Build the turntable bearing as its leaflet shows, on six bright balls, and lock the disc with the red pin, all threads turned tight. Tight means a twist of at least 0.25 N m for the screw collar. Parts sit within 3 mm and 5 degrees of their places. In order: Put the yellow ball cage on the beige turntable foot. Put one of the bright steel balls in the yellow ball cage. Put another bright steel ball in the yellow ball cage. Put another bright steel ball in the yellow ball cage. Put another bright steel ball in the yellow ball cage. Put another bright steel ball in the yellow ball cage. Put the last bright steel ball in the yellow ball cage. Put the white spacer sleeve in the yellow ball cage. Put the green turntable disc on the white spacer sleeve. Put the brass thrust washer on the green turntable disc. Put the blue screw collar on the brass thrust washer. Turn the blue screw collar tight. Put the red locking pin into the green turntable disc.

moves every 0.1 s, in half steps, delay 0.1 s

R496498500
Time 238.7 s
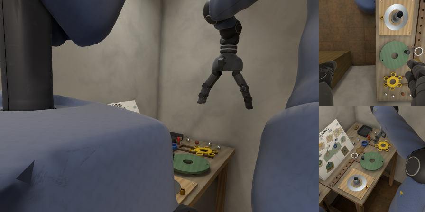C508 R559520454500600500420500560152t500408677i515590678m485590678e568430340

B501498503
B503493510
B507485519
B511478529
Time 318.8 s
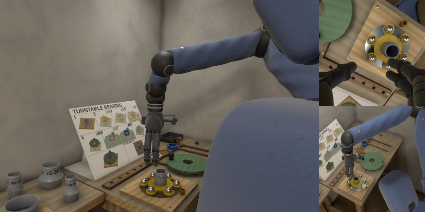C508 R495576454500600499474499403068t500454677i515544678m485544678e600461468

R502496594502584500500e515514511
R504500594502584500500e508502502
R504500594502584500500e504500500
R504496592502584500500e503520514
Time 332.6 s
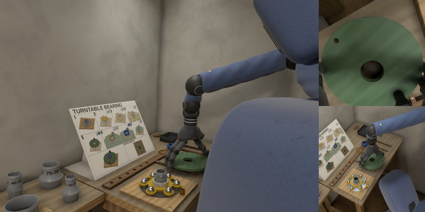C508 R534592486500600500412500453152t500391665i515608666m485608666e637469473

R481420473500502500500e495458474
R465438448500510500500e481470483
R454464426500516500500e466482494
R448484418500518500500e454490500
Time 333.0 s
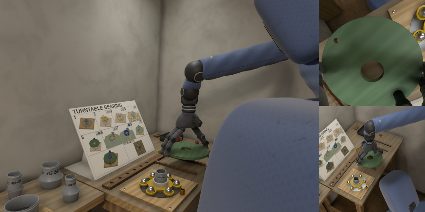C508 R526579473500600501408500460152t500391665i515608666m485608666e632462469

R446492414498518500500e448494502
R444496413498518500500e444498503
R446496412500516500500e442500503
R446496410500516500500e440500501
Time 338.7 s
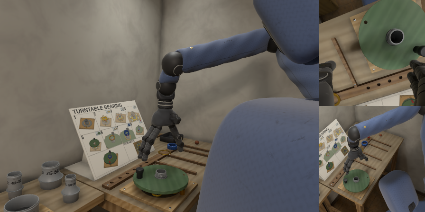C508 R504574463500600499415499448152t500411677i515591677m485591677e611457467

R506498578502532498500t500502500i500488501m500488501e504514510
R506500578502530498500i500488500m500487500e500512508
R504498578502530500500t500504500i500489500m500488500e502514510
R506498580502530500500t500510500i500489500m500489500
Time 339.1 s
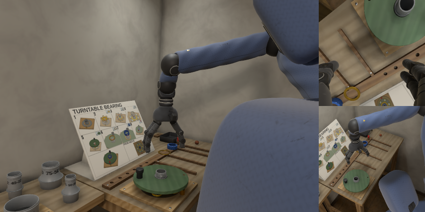C508 R505574481500600499405500470138t500414677i515575678m485574678e612460469

R506498578502530500500t500511500i500489500m500488500
R506498578504532500500t500510500i500489500m500488500
R504498578504530500500t500508500i500489500m500488500e490516510
R506498578502530500500t500508500i500489500m500488500e486516511
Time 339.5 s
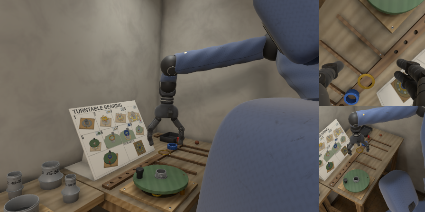C508 R507574499500600499400500493112t500427677i515562678m485561678e611464471

R506500578502532500500t500509499i500488500m500488500e487520513
R503504574502530500500t500510499i500488500m500490500e478510505
R503520564502526500500t500510500i500495500m500495500e474502499
R502532546502520500500t500510500i500495500m500497500e480514507
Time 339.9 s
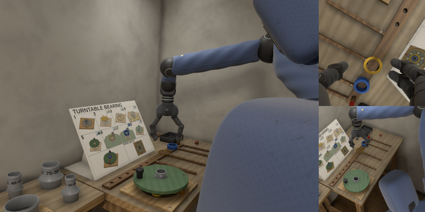C508 R508578517500600499402500518087t500440677i515549678m485549678e607466472

R501540528t500510500i500498500
R500540510t500510500
R500524500502500500500t500504500i500495500m500495500
Rt500502500i500499500m500499500
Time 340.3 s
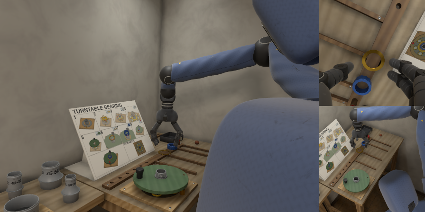C508 R508585520500600499402500520075t500449677i515547678m485547678e606470475

R498498496t500506499i500496499m500496499
Rt500502500i500502500m500502500
Ri500502500
hold
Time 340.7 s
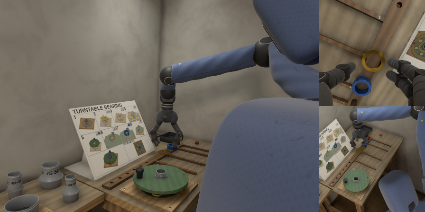C508 R508585520500600500402500520072t500452676i515546678m485546678e606470475

R498500498m500501500
R498516498
R496536498
R496540498
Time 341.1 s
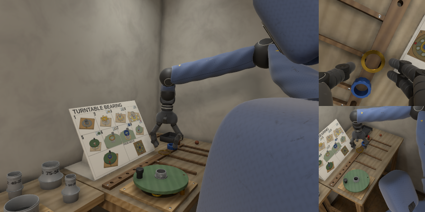C508 R508590520500600500402500520073t500451677i515547678m485547678e606473476

R498532498
R500522496e496512506
R500518496
R498508496
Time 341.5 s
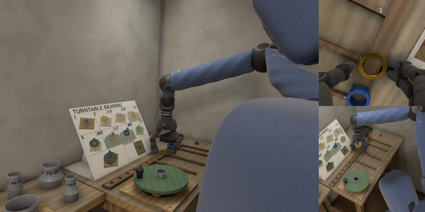C508 R508595520500600500402500520073t500451677i515547678m485547678e605476478

hold
hold
Rt500504500i500496500m500496500
R500498498t500505500i500495500m500495500
Rt500505500i500495500m500495500
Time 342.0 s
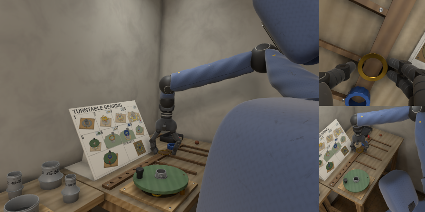C508 R508596520500600500402500520068t500454677i515544678m485544678e605476478

Rt500505500i500495500m500495500
Rt500505500i500495500m500495500
Rt500501500i500499500m500499500
Rt500503500i500498500m500498500
Rt500506499i500496499m500496499
Rt500509498i500494499m500494499
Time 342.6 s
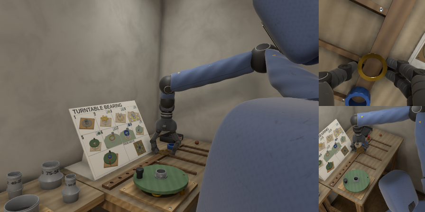C508 R508596520500600500402500520062t500457677i515541678m485542678e605476478

hold
Rt500509498i500493499m500493499
Rt500508499
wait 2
R498494498
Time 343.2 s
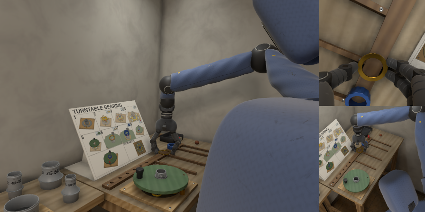C508 R508596520500600500402500520060t500458677i515541678m485541678e605476478

R498488498
R500462498
R500436494
R497422478
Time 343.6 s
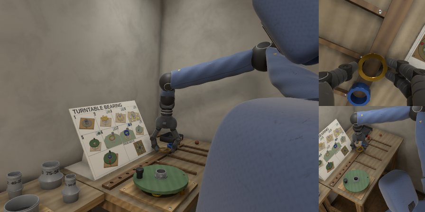C508 R508589520500600500402500520060t500458677i515541678m485541678e606472476

R496424460500496500500e505458476
R493444430500470500500e507454472
R491468404500442500500e509458474
R491484386500434500500e509466478
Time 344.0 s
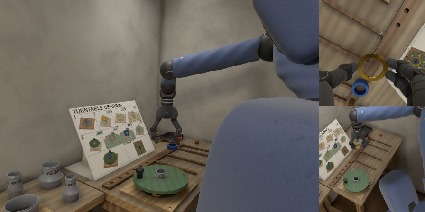C508 R507577505499600501400499498060t500458677i515541678m485541678e609462469

R490494378500436498500e505472482
R488498376498438498500e499476482
R488498374498438500500e497474480
R490498374498440500500e495476482
